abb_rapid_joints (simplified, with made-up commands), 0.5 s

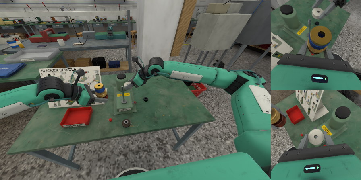R joints 86 44 -83 115 -98 51 10, 584 -39 238, 32 63 -71, 89 -46 0, 53. L joints 84 60 -81 132 -99 48 12, 498 106 242, 34 -65 -67, -89 -46 0, 53. Torso joints 633. Base. Head -9 43. Camera 137 -13 609, 72 -11 -68, -15 -99 0
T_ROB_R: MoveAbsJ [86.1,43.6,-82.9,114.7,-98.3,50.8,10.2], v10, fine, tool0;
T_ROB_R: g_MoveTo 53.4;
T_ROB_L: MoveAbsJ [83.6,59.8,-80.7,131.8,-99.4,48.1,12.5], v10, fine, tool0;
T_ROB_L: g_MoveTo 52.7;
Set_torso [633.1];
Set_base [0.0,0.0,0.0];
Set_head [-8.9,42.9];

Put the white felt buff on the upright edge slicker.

T_ROB_R: MoveAbsJ [85.6,37.1,-83.3,109.7,-101.2,50.8,12.1], v100, fine, tool0;
T_ROB_R: g_MoveTo 43.5;
T_ROB_L: MoveAbsJ [83.6,59.8,-80.6,131.9,-99.4,48.1,12.5], v10, fine, tool0;
T_ROB_L: g_MoveTo 42.8;
Set_base [-0.2,0.1,0.0];
